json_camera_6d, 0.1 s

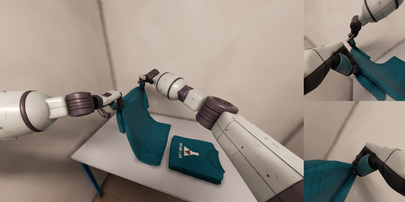R -91 -134 930, -18 56 81, -34 -80 49, 0, tips 21 48 154, 30 63 155, 4 59 153. L -198 35 624, 5 50 86, -34 82 -46, 0, tips 23 -48 154, 31 -67 156, 6 -61 153. Base. Head 6 29. Camera 763, 0 -88 -48
{"right": {"position": [-0.091, -0.134, 0.930], "rotation": [-0.923, 0.185, -0.338, -0.339, -0.805, 0.487], "gripper": 0.000, "thumb": [0.021, 0.048, 0.154], "index": [0.030, 0.063, 0.155], "middle": [0.004, 0.059, 0.153]}, "left": {"position": [-0.198, 0.035, 0.624], "rotation": [0.938, 0.272, -0.214, -0.343, 0.819, -0.460], "gripper": 0.000, "thumb": [0.023, -0.048, 0.154], "index": [0.031, -0.067, 0.156], "middle": [0.006, -0.061, 0.153]}, "base": [0.000, 0.000, 0.000], "head": [0.101, 0.498]}

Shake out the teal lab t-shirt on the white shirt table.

{"right": {"position": [-0.104, -0.125, 0.940], "rotation": [-0.924, 0.186, -0.335, -0.338, -0.806, 0.486], "gripper": 0.000, "thumb": [0.026, 0.086, 0.136], "index": [0.028, 0.037, 0.143], "middle": [0.007, 0.049, 0.148]}, "left": {"position": [-0.213, 0.043, 0.633], "rotation": [0.952, 0.227, -0.203, -0.303, 0.785, -0.541], "gripper": 0.000, "thumb": [0.026, -0.085, 0.137], "index": [0.028, -0.038, 0.143], "middle": [0.007, -0.052, 0.148]}, "base": [0.000, 0.000, 0.000], "head": [0.103, 0.496]}
